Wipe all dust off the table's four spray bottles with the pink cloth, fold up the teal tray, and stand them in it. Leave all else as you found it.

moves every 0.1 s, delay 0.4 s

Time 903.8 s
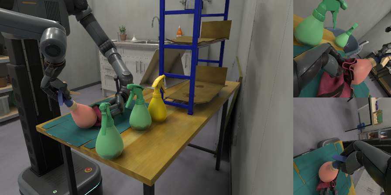C519 R420562431536586536407529524011t517530623i524558626m506556625r487552621e345481401 L448587450421523443440490579000t512469623i523453624m506451625r488458619e438533569

R513478513492501507500t504537483i498476489 L511492510499500500500t508470488i499518491m500512494r500499500
R516475516490503510500 L511492513498500499500t507477492i499514494m500510495r500498501
R517479516492509512500 L511492516497501499500t506484496i499509496m500507496r500497501
R516486513495516512500 L511491518495502499500t506485496
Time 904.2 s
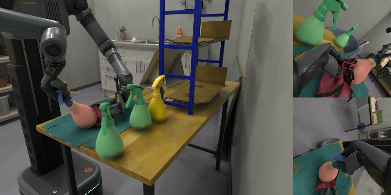C519 R421562431535587535407528524011t517530623i525559626m506556625r487552621e346481401 L448586451421523443440490579000t512469623i523453624m506451625r488458619e439533569

R517490510497526512500e521498507 L508492521493503498500
R518491508498533513500e519498507 L505492524492504497500t506482495i499509496m500507496
R517493507499536512500e512499505 L502492527490505497500t506479493i499511495m500508496
R515495506499536510500e505498502 L501492530488506496500t506475491i499513494m500509495r500501500
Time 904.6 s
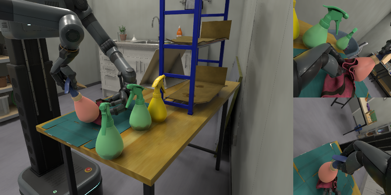C519 R426553437525594522406518527011t516530623i524558626m506556625r487553621e357478403 L453583456421522443440493580001t513470623i523454623m506451626r488456619e439532573

R510498502497534507500 L499493530487506496500t507472489i499515492m500510494
R506500498496531504500 L499493529488506496500t507469487i499517491m500511493r500502499
R502502494494529500500 L499493528488506496500t508466485i498519490m500512493r500502499
R498504492492528497500 L500492526489506495500e500498505
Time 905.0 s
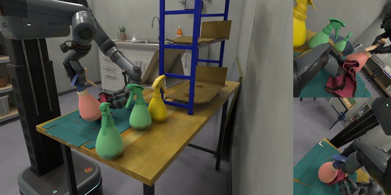C519 R434549441513599509429503571011t516530623i524558626m506556625r487553621e366477406 L456579468419518445445507583001t513471623i523454623m506451625r488454620e436533579

R494507489489527494500 L502489520494505494500e505494508
R491509487487526493500 L505485513499505492500e508491511
R490510487486526492500 L507483509502505491500e511489512
R492509488488526492500 L509482506504505490500
